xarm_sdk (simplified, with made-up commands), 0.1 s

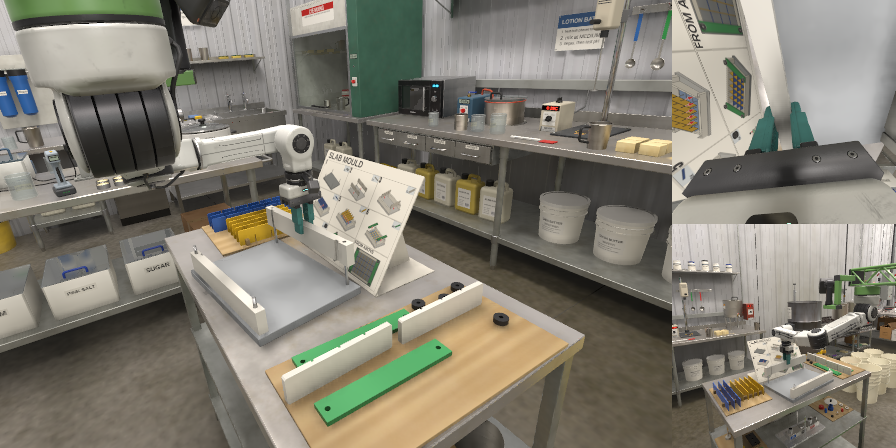R 699 320 126, 0 0 -100, -99 -11 0, 22. Base. Camera 301 -525 526, 46 79 -39, 84 -53 -7
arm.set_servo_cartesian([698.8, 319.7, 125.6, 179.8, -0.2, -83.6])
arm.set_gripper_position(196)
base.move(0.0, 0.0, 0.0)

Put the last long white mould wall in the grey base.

arm.set_servo_cartesian([698.9, 319.9, 119.3, 179.8, -0.2, -83.6])
arm.set_gripper_position(0)
